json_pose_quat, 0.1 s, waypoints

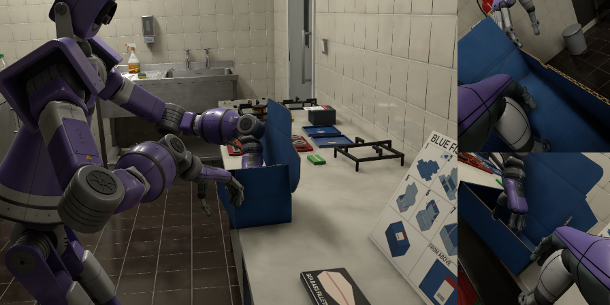R 387 -107 939, 19 9 -98, 88 42 21, 55, tips 15 11 124, 21 81 126, 4 82 126, -12 82 122. L 479 66 877, 0 -1 -100, 8 100 -1, 55, tips 17 -11 124, 21 -81 126, 4 -82 125, -13 -83 121. Base. Camera 334 -1279 1420, 6 96 -28, 100 -8 -4
{"right": {"position": [0.387, -0.107, 0.939], "rotation": [0.056, 0.531, 0.841, 0.087], "gripper": 0.055, "thumb": [0.015, 0.011, 0.124], "index": [0.021, 0.081, 0.126], "middle": [0.004, 0.082, 0.126], "ring": [-0.012, 0.082, 0.122]}, "left": {"position": [0.479, 0.066, 0.877], "rotation": [0.002, 0.042, 0.999, -0.004], "gripper": 0.055, "thumb": [0.017, -0.011, 0.124], "index": [0.021, -0.081, 0.126], "middle": [0.004, -0.082, 0.125], "ring": [-0.013, -0.083, 0.121]}, "base": [0.000, 0.000, 0.000]}

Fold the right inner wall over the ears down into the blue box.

{"right": {"position": [0.388, -0.099, 0.972], "rotation": [0.010, 0.468, 0.884, 0.014], "gripper": 0.057, "thumb": [0.015, 0.012, 0.124], "index": [0.022, 0.086, 0.126], "middle": [0.004, 0.083, 0.126]}, "left": {"position": [0.476, 0.068, 0.871], "rotation": [0.000, 0.040, 0.999, 0.000], "gripper": 0.056, "thumb": [0.017, -0.011, 0.125], "index": [0.021, -0.082, 0.125], "middle": [0.005, -0.083, 0.125], "ring": [-0.012, -0.083, 0.121]}}
